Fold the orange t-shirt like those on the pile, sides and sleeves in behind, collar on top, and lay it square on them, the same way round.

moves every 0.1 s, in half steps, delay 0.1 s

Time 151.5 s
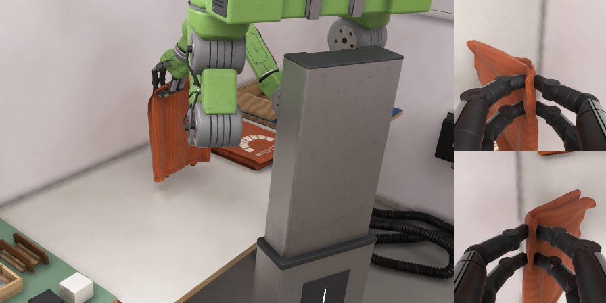C526 R488647698458585533567553448002t520494646i518512646m482509646r482490646e558640633 L460648662458585533433447552002t517508646i518491644m482491645r482509646e497642581

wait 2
B502497500
B506489500
B512480500
B517472500
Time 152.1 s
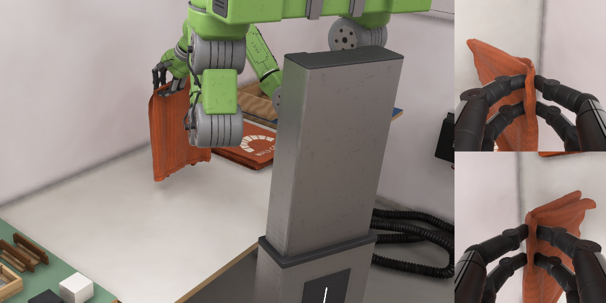C526 R489647700459585533567553449002t520494646i518512646m482509646r482490646e559640635 L461648663458585534433447552002t517508646i518491644m482491645r482509646e498642582

B522464500
B526458500
B529452501
B532448501
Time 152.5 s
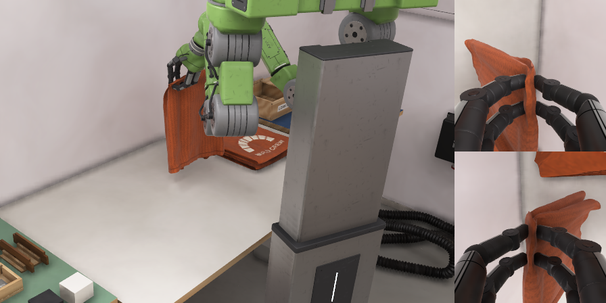C526 R500647718458585533567553448002t520494646i518512646m482509646r482490646e568640650 L472648681458585533433447552002t517508646i518491644m482491645r482509646e507642598

B534445500
B534444500
B534443500
B534444501
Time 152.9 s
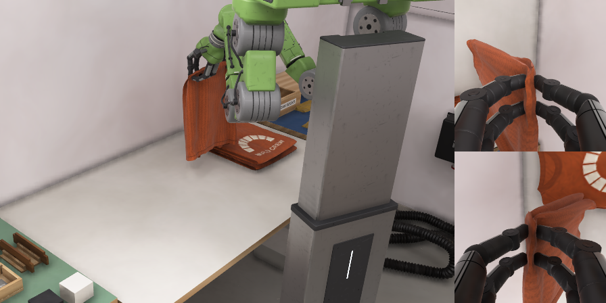C526 R514647742458585533567553448002t520494646i518512646m482509646r482490646e582640673 L486648705458585533433447552002t517508646i518491644m482491645r482509646e521642621

B533447500
B530450500
B527455500
B523462501
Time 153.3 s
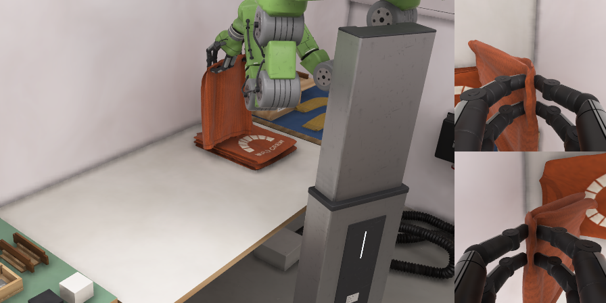C526 R529648766458585532567553448002t520494646i518512646m482509646r482490646e597640697 L501648729458585533433447552002t517508646i518491644m482491645r482509646e536642645

B519469500
B514476500
B509485500
B504494500
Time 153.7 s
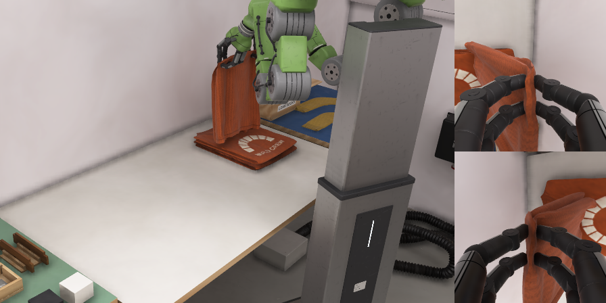C526 R537648778458585532567553448002t520494646i518512646m482509646r482490646e605640711 L508648741458585533433447552002t517508646i518491644m482491645r482509646e544642659

hold
hold
hold
hold
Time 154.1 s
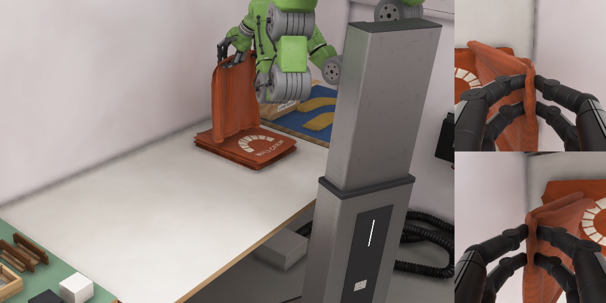C526 R536647778458585533567553449002t520494646i518512646m482509646r482490646e606640713 L508648741458585533433447552002t517508646i518491644m482491645r482509646e545642660

hold
hold
hold
hold
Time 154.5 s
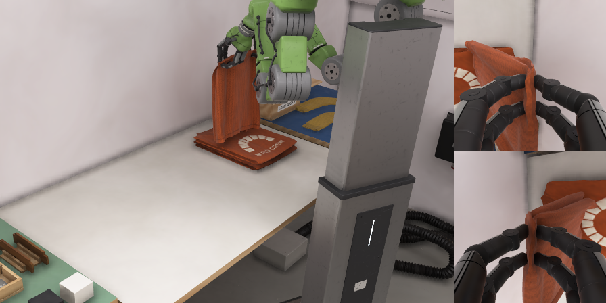C526 R537648779458585533567553448002t520494646i518512646m482509646r482490646e606640713 L508648742458585533433447552002t517508646i518491644m482491645r482509646e545642661

hold
hold
hold
hold
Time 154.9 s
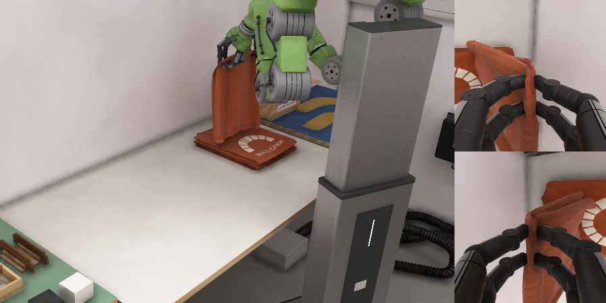C526 R537647778458585533567553449002t520494646i518512646m482509646r482490646e606640713 L508648741458585533433447552002t517508646i518491644m482491645r482509646e545642661

hold
hold
hold
hold
hold
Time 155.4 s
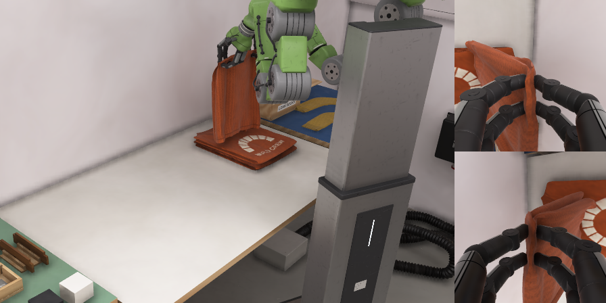C526 R537647778458585533567553448002t520494646i518512646m482509646r482490646e606640713 L508648742458585533433447552002t517508646i518491644m482491645r482509646e545642661

hold
hold
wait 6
R498498504 L498498504
R494496508 L494496508
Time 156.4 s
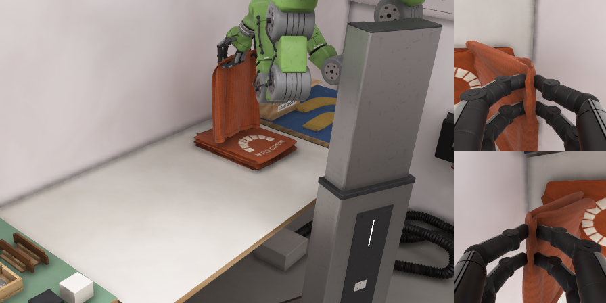C526 R537647778458585533567553449002t520494646i518512646m482509646r482490646e606640713 L508648741458585533433447552002t517508646i518491644m482491645r482509646e545642661

R489496515 L489496515
R487496520 L486496518
R483498523 L484496521
R481496524 L481496524
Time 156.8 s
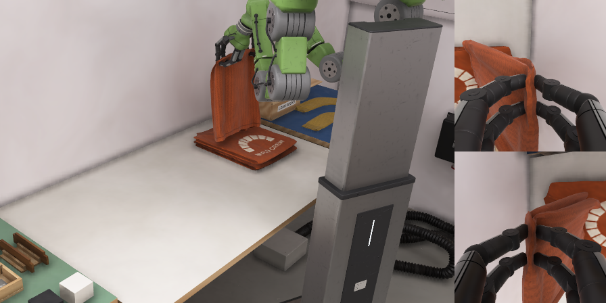C526 R534647782458585533567553448002t520494646i518512646m482509646r482490646e604638716 L506647745458585533433447552002t517508646i518491644m482491645r482509646e544641664

R480494526 L477496527
R477496527 L477496527
R477496527 L477496527503498499500
R477496527 L477498527
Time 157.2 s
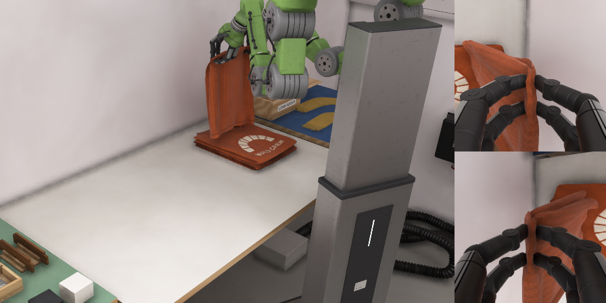C526 R529647788458585532567553448002t520494646i518512646m482509646r482490646e600635720 L501647751458585533433447552002t517508646i518491644m482491645r482509646e542639670

R477498527 L477498527
R475498526 L475498526
R475496526 L476496524
R475496526502498501500 L478496525
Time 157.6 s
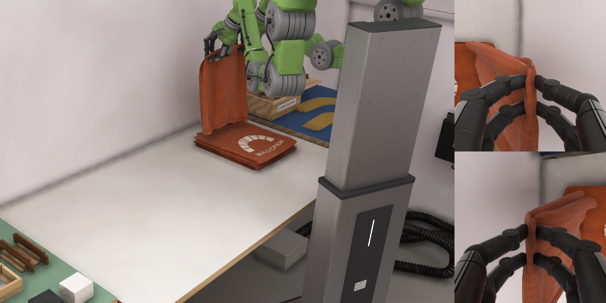C526 R524647795459585532568553448002t520494646i518512646m482509646r482490646e596630725 L495647758458585533432447551002t517508646i518491644m482491645r482509646e539638676

R476498524 L475498526
R476498524 L473498525
R473498527 L473498527
R470498528 L473500527
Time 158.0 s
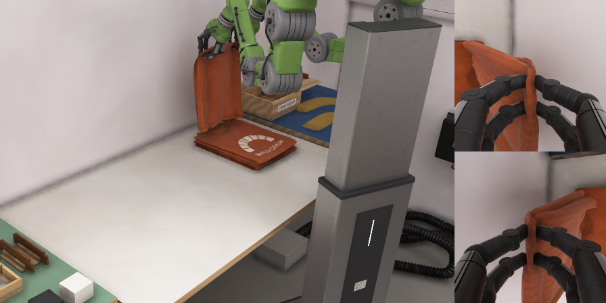C526 R518647801458585532568553449002t520494646i518512646m482509646r482490646e592625729 L489647764458585533432447551002t517508646i518491644m482491645r482509646e535635681

R470500528 L469500526
R469502526 L468500527
R470504524 L469502526
R472504525 L471504522
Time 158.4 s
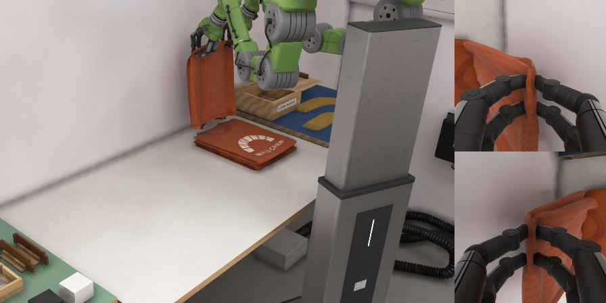C526 R510648808458585532568553449002t520494646i518512646m482509646r482490646e587618734 L482648771458585533432447551002t517508646i518491644m482491645r482509646e531632687

R476504520 L476506520
R479506517 L479506517
R486510511 L484508511
R490512507 L490512507
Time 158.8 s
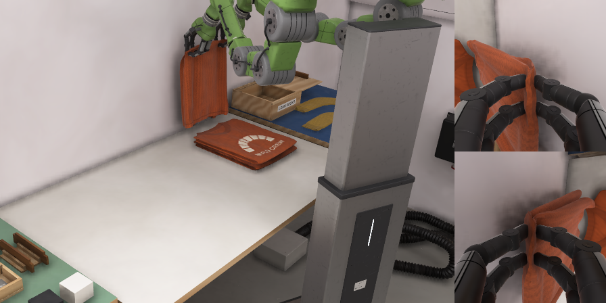C526 R504649813458585532568553449002t520494646i518512646m482509646r482490646e583610737 L476650776458585533432447551002t517508646i518491644m482491645r482509646e528630691

R494518504 L494518504
R499522502 L497522503
R502520501 L500520500
R503516499 L501516498
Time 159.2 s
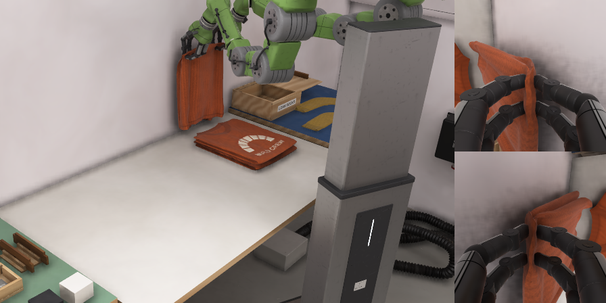C526 R502654815458585532568553449002t520494646i518512646m482509646r482490646e582608739 L474654778458585533432447551002t517508646i518491644m482491645r482509646e527631691

L501506498500498500500
R504500495
hold
L503498497
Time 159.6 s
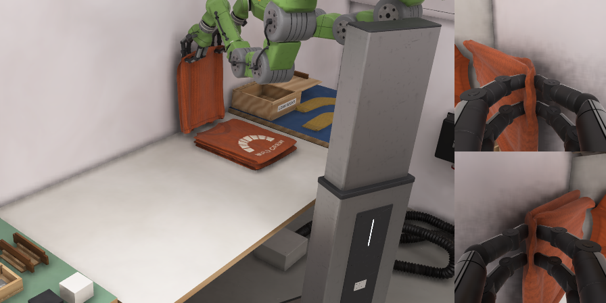C526 R501656815458585533568553449002t520494646i518512646m482509646r482490646e582608739 L473656778458585533432447551002t517508646i518491644m482491645r482509646e527632691

hold
hold
R506498496
hold
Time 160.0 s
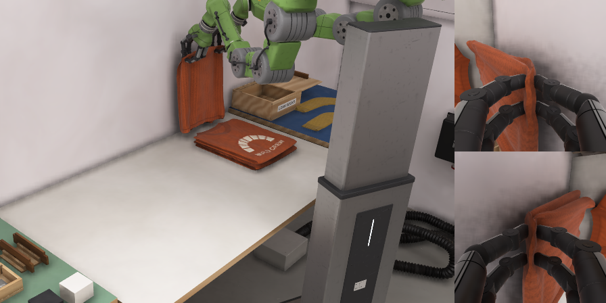C526 R501656815458585533568553449002t520494646i518512646m482509646r482490646e582608739 L473656778458585533432447551002t517508646i518491644m482491645r482509646e527632691

R506498496
hold
hold
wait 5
R510498493 L507498494
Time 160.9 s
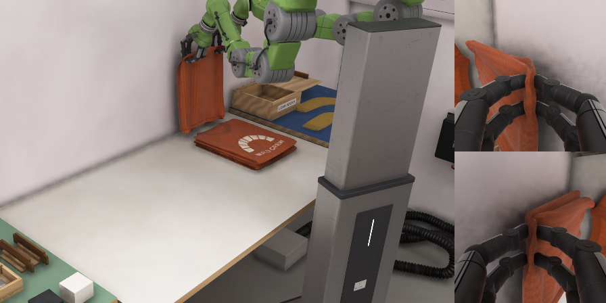C526 R502656815458585533568553449002t520494646i518512646m482509646r482490646e582609739 L473656778458585533432447551002t517508646i518491644m482491645r482509646e527632691

R516500489 L513500490
R522502486 L519502487
R523502482 L523502484
R529506480 L526504481
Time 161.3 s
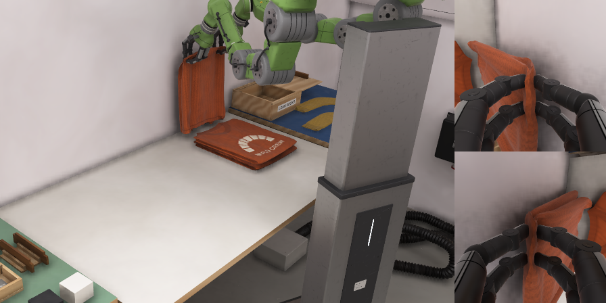C526 R504657814458585533568553449002t520494646i518512646m482509646r482490646e584613737 L475657777458585533432447551002t517508646i518491644m482491645r482509646e528633689

R531508479 L529508478
R530508476 L531508479500500500500
R529508478 L529510478
R529510478 L529510478
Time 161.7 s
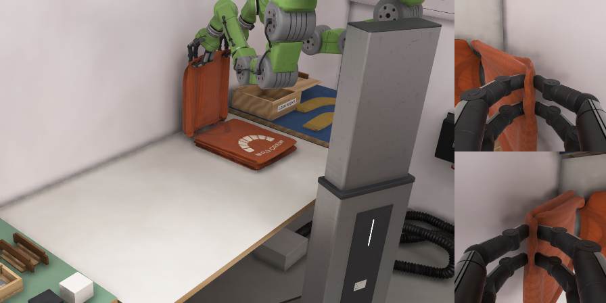C526 R510659810458585533568553449002t520494646i518512646m482509646r482490646e588622733 L481659773458585533432447551002t517508646i518491644m482491645r482509646e532637685

R529512478 L529510480
R529514480 L527512479
R527514479 L528514477
R527514479 L528516477
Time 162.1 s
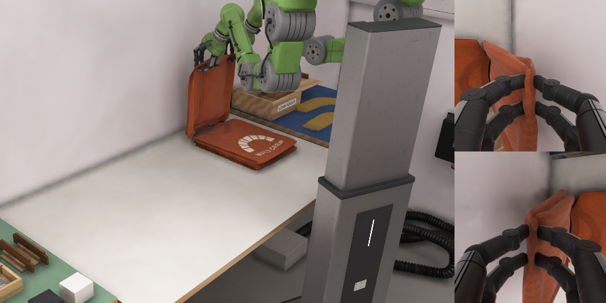C526 R516661805458585533567553449002t520494646i518512646m482509646r482490646e593629730 L487662768458585533432447551002t517508646i518491644m482491645r482509646e535641681

R527514479 L527516479
R527518479499500497500 L524516480498500499500
R526518481 L524516480499500497500
R526518481497500497500 L524518480499500497500
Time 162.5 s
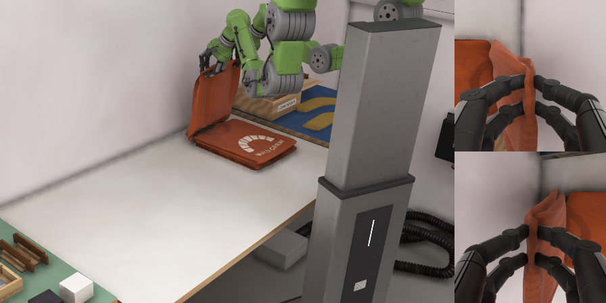C526 R521665801458585533568553449002t520494646i518512646m482509646r482490646e597635726 L493665764458585532432447552002t517508646i518491644m482491645r482509646e538644676

R524518480 L524520480497498497500
R523518482497498497500 L523520482497498497500
R523522482 L523520482497500497500
R523522482499500497500 L523520482497500497500
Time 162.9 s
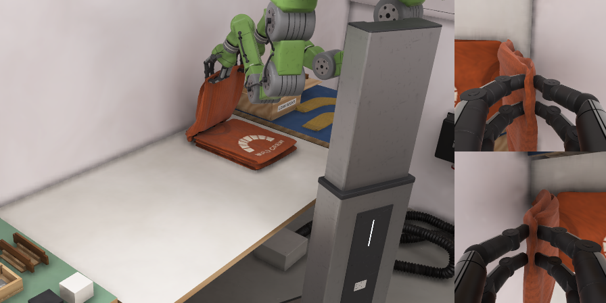C526 R526670797460586531569550448002t520494646i518512646m482509646r482490646e600639723 L498670760460586531431450552002t517508646i518491644m482491645r482509646e540647672

R522522481498500495500 L522520481
R518518484 L519520482499500497500
R517516486499500497500 L517518486499500497500
R514514489499500497500 L513514490499498497500
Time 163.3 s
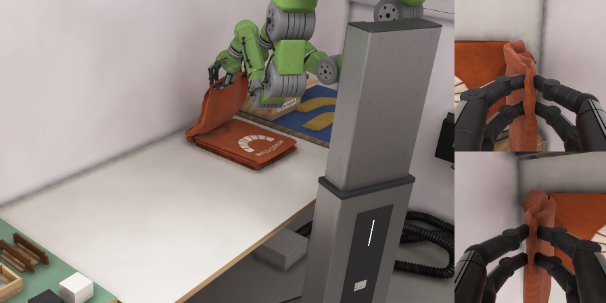C526 R531674794462588530570548447002t520494646i518512646m482509646r482490646e603643720 L502675757462588530430452553002t517508646i518490644m482491645r482509646e542649668

R510510491 L510508493499498497500
L504504495
hold
L502498496
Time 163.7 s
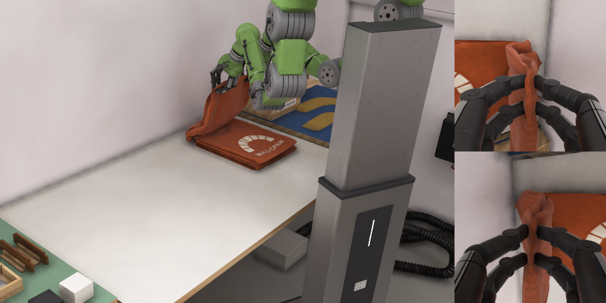C526 R533677792463588529570547447002t520494646i518512646m482509646r482490646e605645718 L504677755463588529430453553002t517508646i518490644m482491645r482509646e543650667

hold
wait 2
R501498498
R498500499
hold
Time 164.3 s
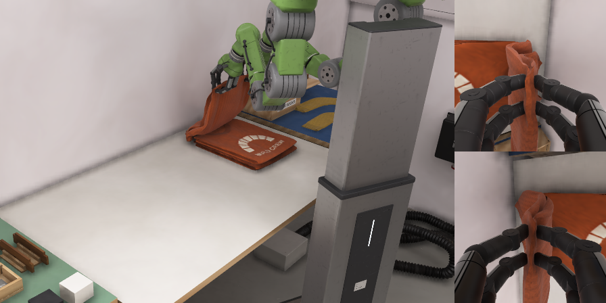C526 R533677792463588529570547447002t520494646i518512646m482509646r482490646e605644718 L504677755463588529429453553002t517508646i518490644m482491645r482509646e543650667

hold
hold
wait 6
R507498494 L507498494
R514498489500498500500 L512498488
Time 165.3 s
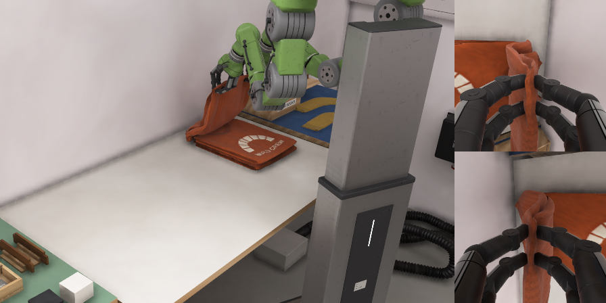C526 R532677792463588529570547447002t520494646i518512646m482509646r482490646e604644718 L504677755463588529429453553002t517508646i518490644m482491645r482509646e543650667

R518500484 L519500482
R522500481498498499500 L524502480
R525504478499498497500 L525504478501498498500
R525508478 L525506478
